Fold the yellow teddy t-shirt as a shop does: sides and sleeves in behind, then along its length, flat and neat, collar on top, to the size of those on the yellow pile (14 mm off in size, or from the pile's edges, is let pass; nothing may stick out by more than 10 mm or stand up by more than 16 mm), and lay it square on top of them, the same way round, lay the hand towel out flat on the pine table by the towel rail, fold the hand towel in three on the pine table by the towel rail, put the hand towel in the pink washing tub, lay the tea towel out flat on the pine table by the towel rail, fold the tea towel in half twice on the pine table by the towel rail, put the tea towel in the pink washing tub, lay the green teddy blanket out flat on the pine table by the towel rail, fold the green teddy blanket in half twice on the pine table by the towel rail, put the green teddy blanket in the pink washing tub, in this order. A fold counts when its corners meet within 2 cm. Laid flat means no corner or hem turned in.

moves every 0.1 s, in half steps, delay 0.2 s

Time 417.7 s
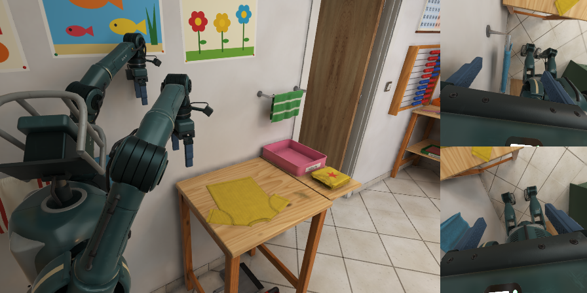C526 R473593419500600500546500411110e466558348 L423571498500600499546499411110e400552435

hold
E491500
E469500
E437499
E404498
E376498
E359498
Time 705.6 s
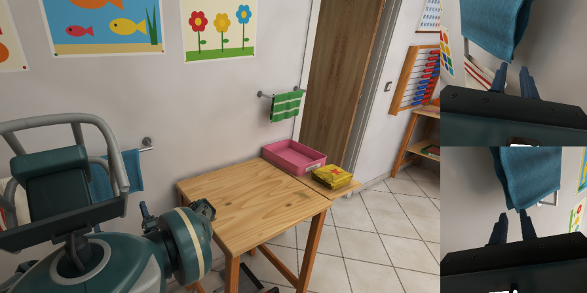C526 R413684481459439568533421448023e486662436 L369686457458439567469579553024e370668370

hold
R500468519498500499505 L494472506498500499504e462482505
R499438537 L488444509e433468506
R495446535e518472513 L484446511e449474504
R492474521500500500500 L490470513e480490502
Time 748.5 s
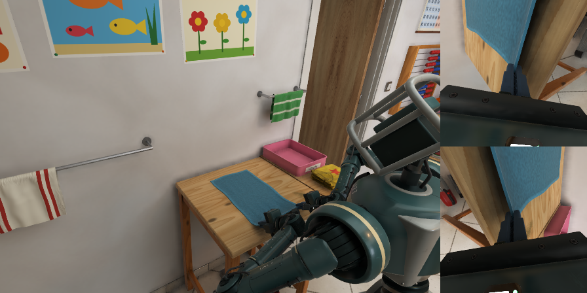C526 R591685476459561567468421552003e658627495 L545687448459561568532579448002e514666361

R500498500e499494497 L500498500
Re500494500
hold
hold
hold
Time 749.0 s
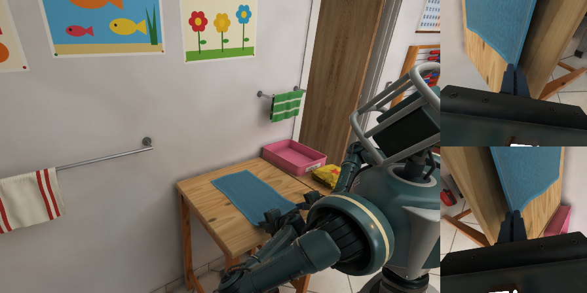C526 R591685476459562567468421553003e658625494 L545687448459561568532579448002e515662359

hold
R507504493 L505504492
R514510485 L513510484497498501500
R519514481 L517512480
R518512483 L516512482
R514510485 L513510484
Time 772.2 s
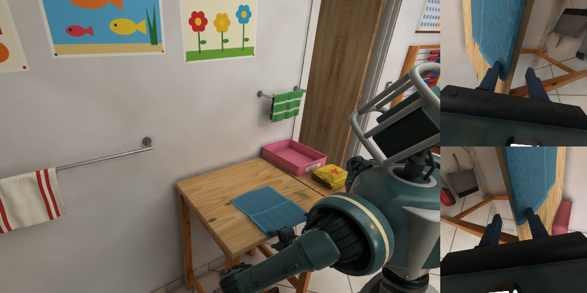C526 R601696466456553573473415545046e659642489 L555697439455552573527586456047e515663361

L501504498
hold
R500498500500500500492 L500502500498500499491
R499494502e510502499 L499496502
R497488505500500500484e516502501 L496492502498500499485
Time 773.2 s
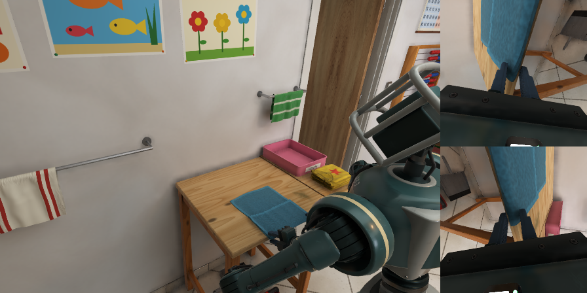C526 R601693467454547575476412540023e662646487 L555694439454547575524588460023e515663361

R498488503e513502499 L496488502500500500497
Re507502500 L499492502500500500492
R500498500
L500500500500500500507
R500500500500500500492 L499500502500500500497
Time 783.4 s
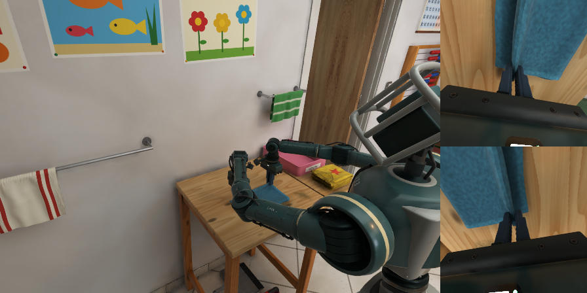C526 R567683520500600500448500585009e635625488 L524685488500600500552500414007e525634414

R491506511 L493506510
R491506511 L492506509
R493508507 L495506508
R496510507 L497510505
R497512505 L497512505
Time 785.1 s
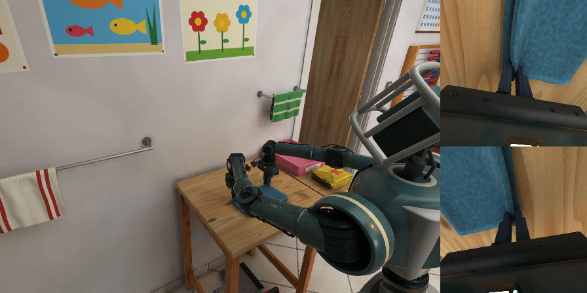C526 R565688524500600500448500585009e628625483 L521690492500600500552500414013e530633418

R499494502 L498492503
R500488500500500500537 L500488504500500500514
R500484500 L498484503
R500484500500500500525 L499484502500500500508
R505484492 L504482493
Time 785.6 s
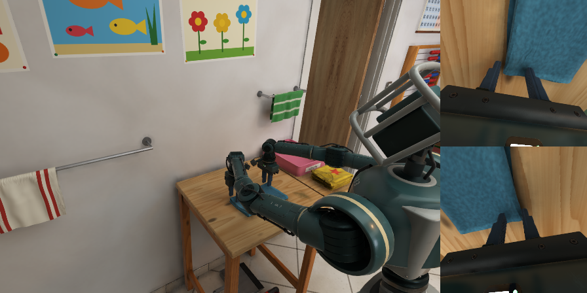C526 R564686524500600500448500585033e627625483 L521688493500600500552500415048e531631419

R511482483500500500513 L510482485500500500506
R516480479e541490524 L512482482
R516482479500500500505e536492521 L513482480498500499505
R521490471 L518488471
R526498460500500500505 L525496461500500500505
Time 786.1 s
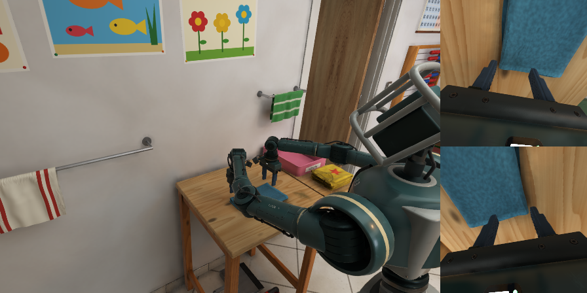C526 R567681521500600500448500585063e633623487 L523683490500600500552500415064e527632416

R529500455 L528502456
R527500458 L527500458
R517500473 L516500475
hold
hold
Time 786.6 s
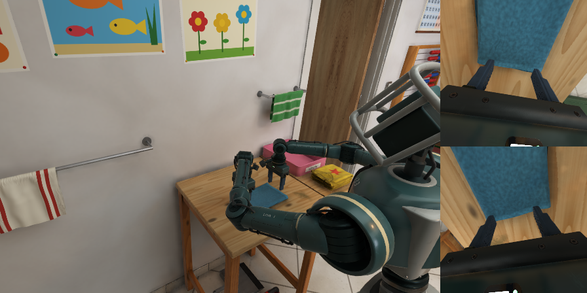C526 R573680511500600501448499585069e646625492 L529682480499600500552500415070e521638408

R500502500498500499500 L500500500
hold
R500500500
hold
hold
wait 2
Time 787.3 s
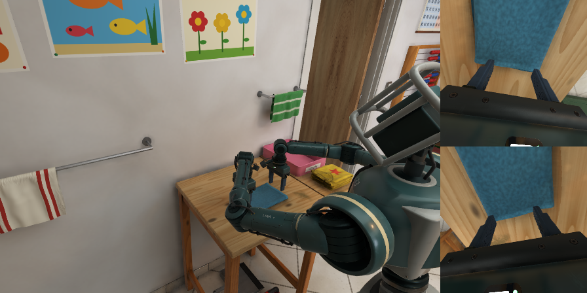C526 R574680510500600500448500585069e647625492 L529682480500600500552500415070e520639407

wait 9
R536494499503500502497 L506508506
R574486500507500504500 L513514513
R593482500508500505500e605494518 L518516516
R592484498507500504493e601490510 L516516515
R589484495505500503500e600486503 L513518513
R589486495507500504497 L513518513
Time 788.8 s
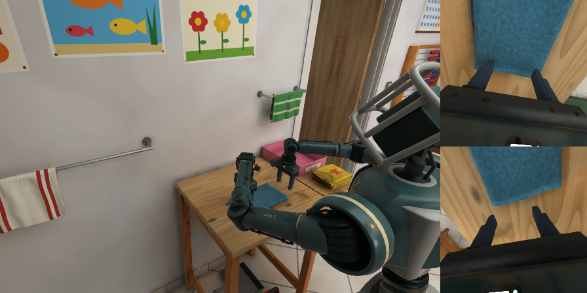C526 R586678510497600505448495585066e661625495 L532684482500600499552500414070e523639409

R588490485508500505500 L511516509
R586496474510500507497 L506514506
R583500468510500507500 L502514504
R583502468510500507496 L503514502
R583502468510500507500 L503514502
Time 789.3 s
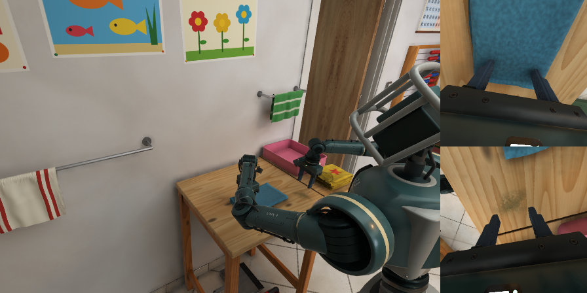C526 R609675507492599513448485584053e689622493 L534689485500600499552500414070e526640411

R576500471510500507500 L503514502
R546500480 L503510502
R516500494
hold
hold
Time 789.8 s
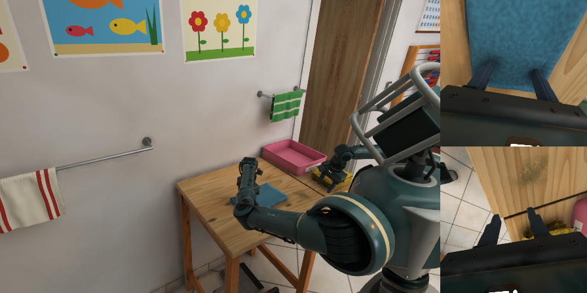C526 R629675499486597522450474582049e711619483 L535691485499600500552500415070e527641412

hold
hold
L512504489500486500500e492504490
L525504476500474500500
L531506467498468499500
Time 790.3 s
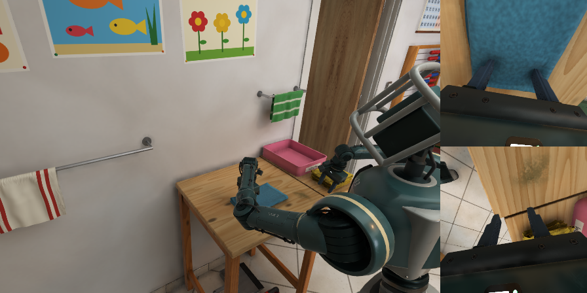C526 R629675499486597522450475583049e711619483 L535691485499600500553500415070e527641412

L530504465499466497500
L535504468499466497500
L539506468498466499500
L543504471498466499500
L543504471498464499500
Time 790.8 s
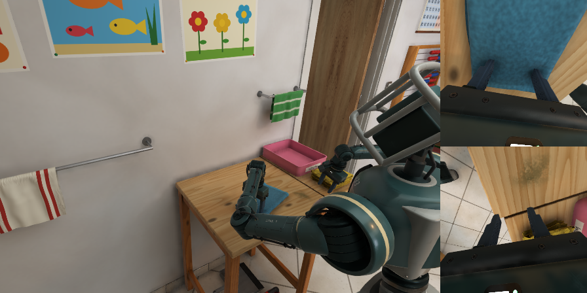C526 R629675500487597521450475583049e711619483 L544691478500600500575500434070e525646407

L547506475498464499500
L550504482498464499500
L550504485498464499500
L550504485498464499500e514510504
L547504490498468499500e506498509
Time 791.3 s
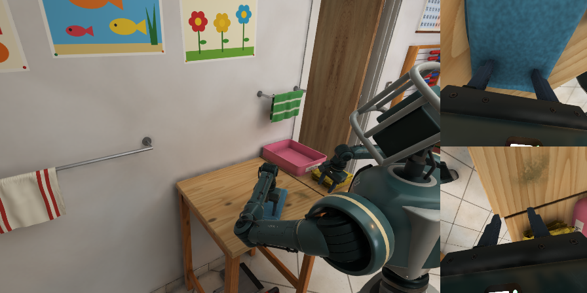C526 R629675500487597521450475583049e711619483 L555691472500600500593500462070e528652404

L541504496498472499500e504490512
L539504499498474499500e506490513
L539504499498474499500e511498512
L539504499498474499500
L540504500498474499500
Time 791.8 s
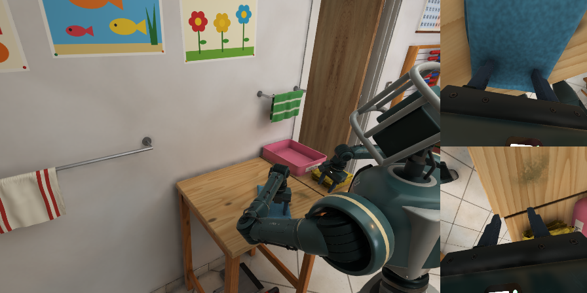C526 R629675499487597521450475583049e711619483 L567691470500600500600500491070e531651408

L545504500501470498500e523504512
L548504503501466498500e521496516
L552504505498464499500e526498519
L552504505498464499500
L547502502500468500500e526502515
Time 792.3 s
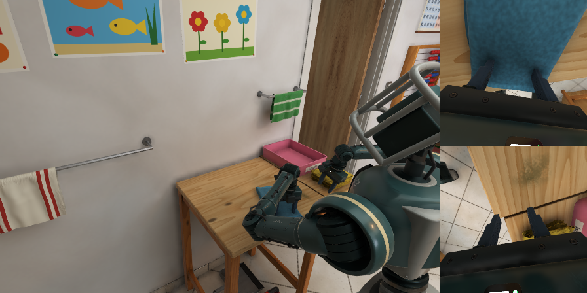C526 R629675499487597521450475583049e711619483 L578691471500600500599500516070e535652410

L542504498500472500500e516494513
L537504498501474498500e515496510
L537504495499476497500
L530504491498482499500
L525504487500488500500e505500503
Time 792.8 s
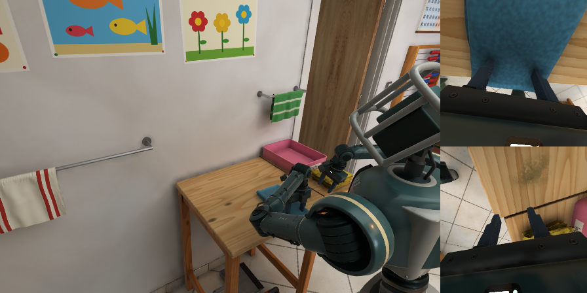C526 R629675500487597521450475583049e711619483 L589691471500600500591500542070e542651415

L521504485500490500500e498496503
L519504486498490499500e499496502
hold
L505504496
hold
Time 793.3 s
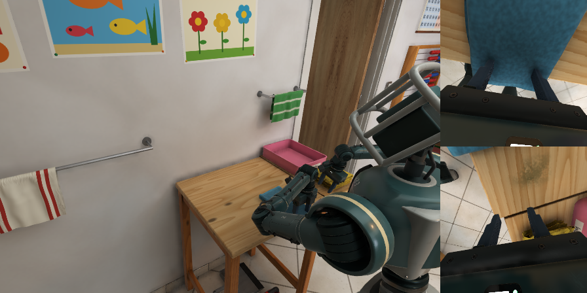C526 R629675500486597521450475583049e711619483 L594692469500600500585500552070e544651416

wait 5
R498500499500500500505 L494486498500506500500e485482505
R498500496500500500510 L488466500500514500500e474462511
R498500496 L484456502500516500500e470452514
R494500494502500501507 L483458501500518500497e471452512
R485502483 L465466492500524504497e460454503
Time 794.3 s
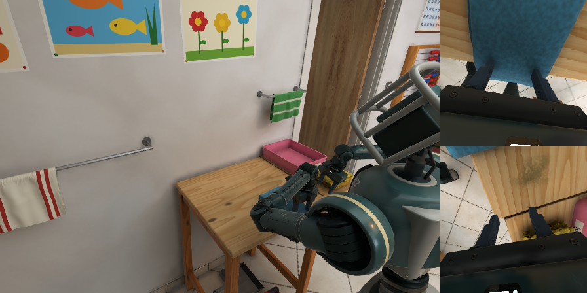C526 R628675499486597521450475583059e711619483 L593688468500600500588500548070e541647417

R474504474504500500507 L446474480499530509500e449450494
R467504469504500500500 L437478476500532512500e448456485
R467504467503500502506 L436480478500532512500e451458483
R468504468503500502500 L439480477497532512500e455462481
R467504469503500502507 L439478477499532513496e458464477
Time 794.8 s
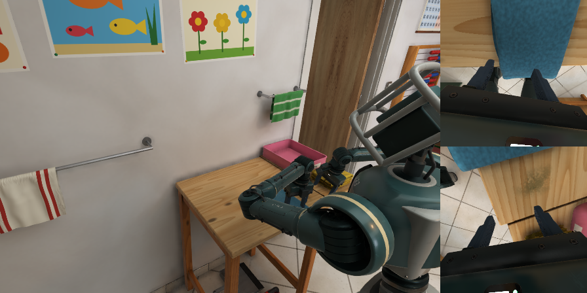C526 R623676493486596524450472582078e705622486 L581679465494600501597506523068e527632416

R467504469503500502500 L438478479500532512500e454456472
R468504468503500502507 L436480478500534512500e456452472
R468504468503500502500 L438478479499534513500e459460468
R467504467503500502506 L438478479499532513497e464470467
R467504467503500502500 L439480477500532512500
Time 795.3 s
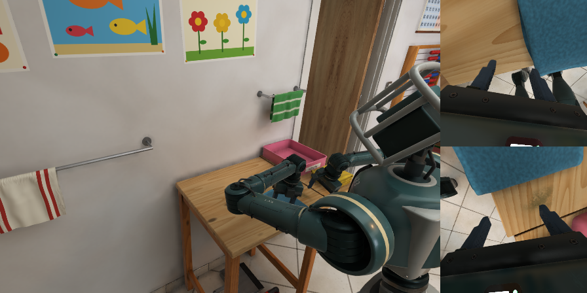C526 R615677485484595527451469581093e697625489 L566674459484599503599516495063e517623410

R467504469503500502503 L438480479500532512500
R472506470505500503500 L439480484503532514500
R475510472507500504500 L441482488506530516495
R477514473508500505500 L443482489509530515500
R475514472508500505505 L441484488509530515497
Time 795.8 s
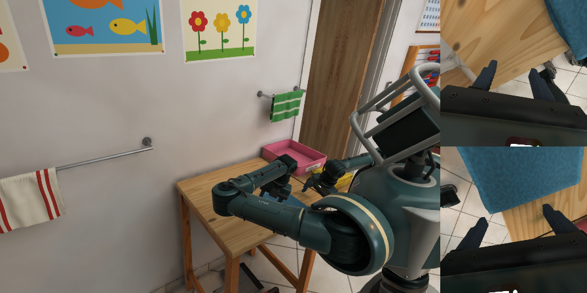C526 R606678477482594530451465580102e684630492 L549668453475596510590527466060e507617399

R476512470508500505500e460514500 L441484488509532515500
R476512470508500505500 L443482489509532515500
R477512473508498505500 L443482489509530515500
R479516474508498505497 L444484490510530514494
R486520484517500511500 L453486496511528512500
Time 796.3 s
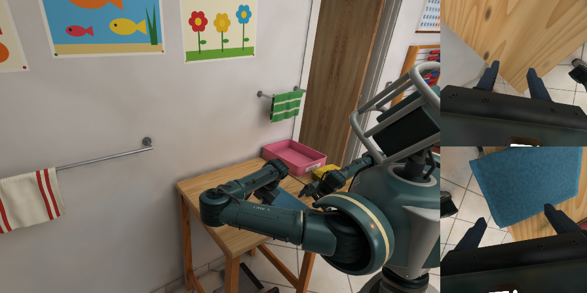C526 R600681469478590537453457577107e674635492 L534663450467590527572543445052e499612383

R495524492525500516495 L461488498511524512497
R501524498529500518500 L467490500511522512500
R501522498529500518487 L469490499512522510500
R499516497525500516500 L478494500510516507500
R501512498523500512482 L487498501507508504500
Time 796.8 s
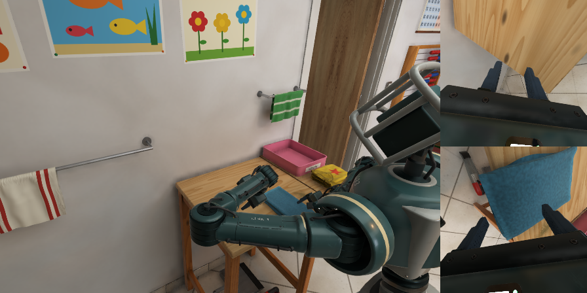C526 R597687465468579552459439568100e668642489 L522660449465583544551556435043e495611366

R500510500521500511500 L494500501505504503500
R500508500520500513482 L494498501503504502497
R501508498518500512500e487512494 L494498501503504502500
R501508498517500511500 L494498501503504502500
R500504500512500508500
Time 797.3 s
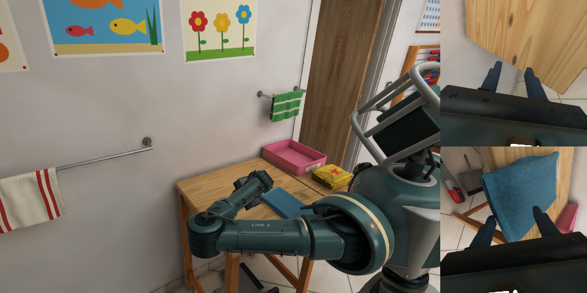C526 R597690465459561567468421552064e666648486 L518659449466578552542562434042e494612359

hold
hold
hold
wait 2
R499498502500500500485
R499498502500500500470
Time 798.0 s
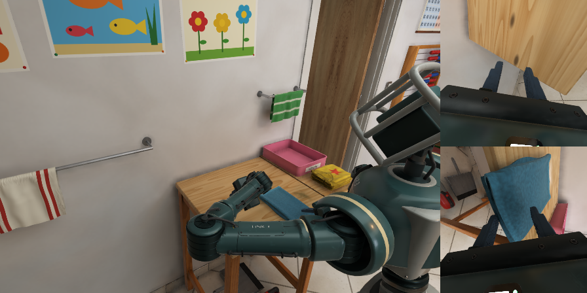C526 R597692464456553572473415546060e664650485 L517659449466577554540564434040e494612358

R500496500
R500496500500500500460
R500496500500500500460
R500498500500500500460
R500498500500500500460
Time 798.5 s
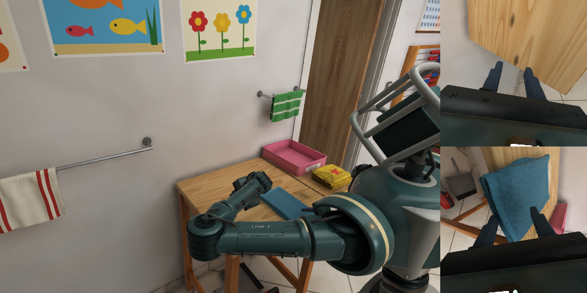C526 R597691465456553572473415546056e664649485 L517659449466577554540564434040e494612358

R499498502500500500460
R499498502500500500466
hold
hold
hold
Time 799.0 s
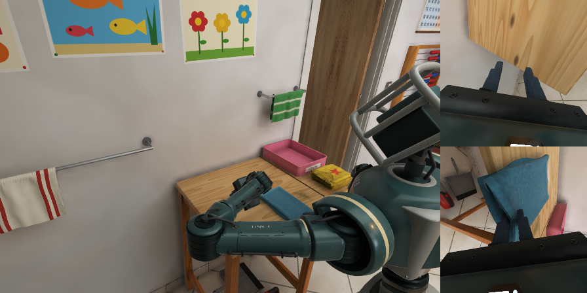C526 R597690465456553572473415546011e664649486 L517659449466577554540564434040e494612358

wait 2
R502502497502500501507
R502506497502500501520
R502508497502500501500
R502506497503500502521
R503506495
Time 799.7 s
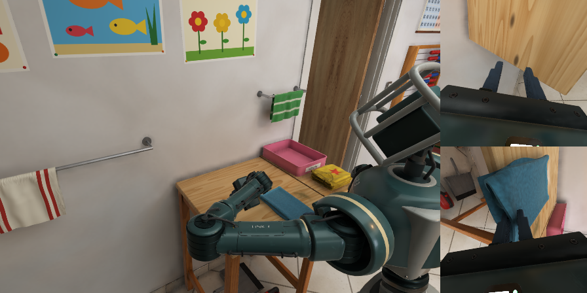C526 R597691464455552573473415545019e664650485 L517659449466577554540564434040e494612358

R503506495503500502517
R502508497503500502500
R502510497503500502515e507516490
R502510497505500503500e513520487
R504510498505500503515e511518486
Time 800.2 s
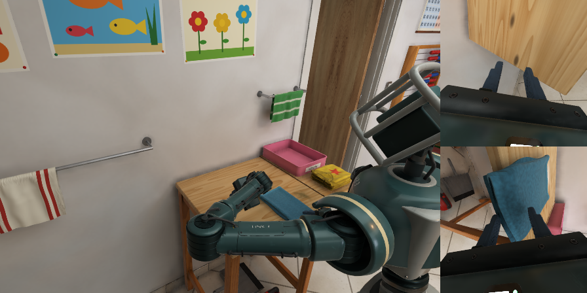C526 R598693463455549574474413542052e664651484 L517659449466577554540564434040e494612358

R502510497505500503500e510518488
R502510497505500503500e511518486
R497506505505500503500e511512490
R492502512505500503500e510506495
R489500517e511504498
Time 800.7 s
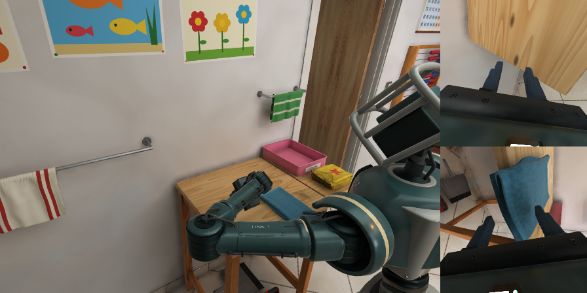C526 R598695463453545576477411538076e667657481 L517659449466577554540564434040e494612358

R490500515503500502492e512504496
R495496508e513506494
R500494500502500501486e512508493
R502492497e512508493
R502492497e512508493
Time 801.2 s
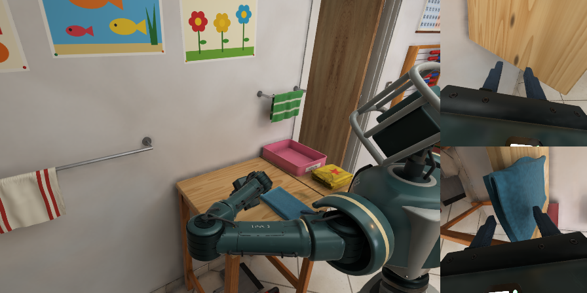C526 R596695466453541578479409535068e670658479 L517659449466577554540564434040e494612358

hold
hold
hold
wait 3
R501496498500500500491e507504497
R502492497500500500482e512508493
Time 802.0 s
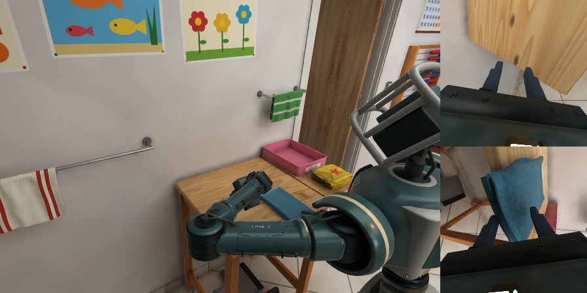C526 R597694465452541578479409535059e672660478 L517659449466577554540564434040e494612358

R502490497e512508493
R502490497500500500487e512508493
R502492497e513508492
R502492497500500500491e511508490
R502492497e510508492
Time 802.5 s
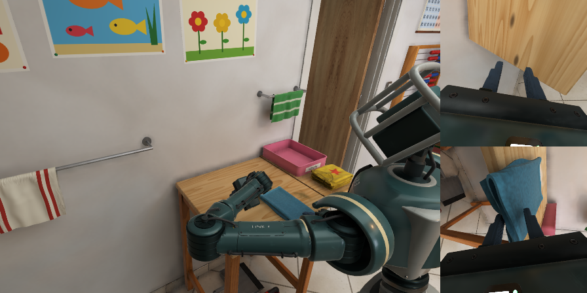C526 R597692465452541578479409535033e674661476 L518659449466577554540564434040e494612358

R501492498500500500490e510508492
R500496500500500500490
R499498502500500500492
R499498502500500500493
R499498502500500500495
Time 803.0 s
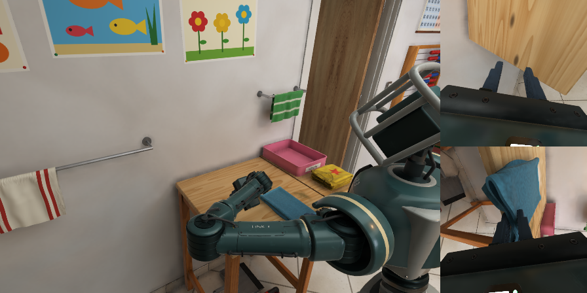C526 R598690464453541578479409535014e677663474 L518659449466577554540564434040e494612358

R499500502500500500495
hold
hold
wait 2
R490472515497500498500
R479444532493500496500
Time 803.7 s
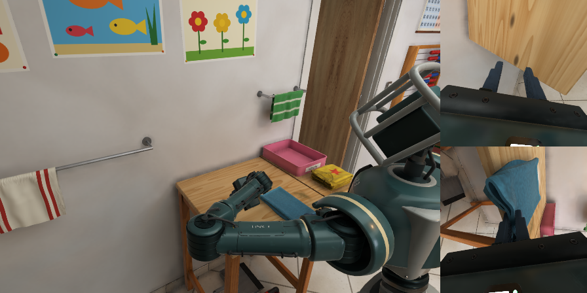C526 R597690465453541578479409535008e677663475 L517659449466577554540564434040e494612358

R477436540
R478444538497500498500
R479446536
R479446536498500499500e485466526
R479446536497500498500
